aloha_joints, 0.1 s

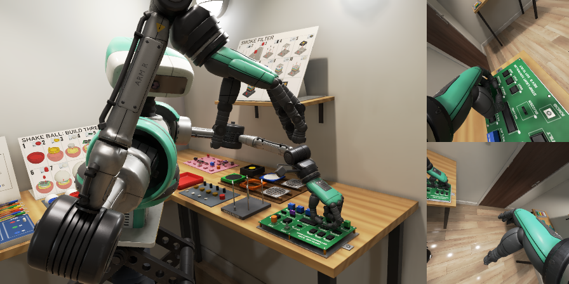R joints -21 80 95 117 99 -115 18, 299 -434 384, 0 -1 -100, 100 0 0, 96, tips 15 -12 123, 21 106 124, 4 106 125, -13 107 122, -28 104 102. L joints 86 22 -86 87 71 -50 13, 548 -80 25, -2 -3 -100, -58 82 -1, 7, tips 17 -31 107, 18 -61 108, 7 -45 64, -10 -42 57, -21 -41 52. Torso joints 194. Base. Camera 216 -901 486, 4 98 -21, 99 -6 -9
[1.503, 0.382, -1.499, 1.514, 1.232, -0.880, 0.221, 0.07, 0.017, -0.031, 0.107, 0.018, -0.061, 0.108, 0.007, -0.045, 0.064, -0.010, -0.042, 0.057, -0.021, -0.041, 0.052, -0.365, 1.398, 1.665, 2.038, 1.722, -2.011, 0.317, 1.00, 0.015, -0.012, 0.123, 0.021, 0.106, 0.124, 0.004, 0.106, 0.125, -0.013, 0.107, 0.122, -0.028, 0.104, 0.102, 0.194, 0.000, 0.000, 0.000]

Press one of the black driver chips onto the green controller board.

[1.501, 0.382, -1.499, 1.513, 1.232, -0.878, 0.220, 0.00, 0.018, -0.034, 0.105, 0.019, -0.057, 0.106, 0.007, -0.045, 0.064, -0.010, -0.042, 0.058, -0.021, -0.041, 0.052, -0.365, 1.398, 1.665, 2.038, 1.721, -2.011, 0.317, 1.00, 0.015, -0.012, 0.123, 0.021, 0.106, 0.124, 0.004, 0.106, 0.125, -0.013, 0.107, 0.122, -0.028, 0.104, 0.102, 0.194, 0.000, 0.000, 0.000]
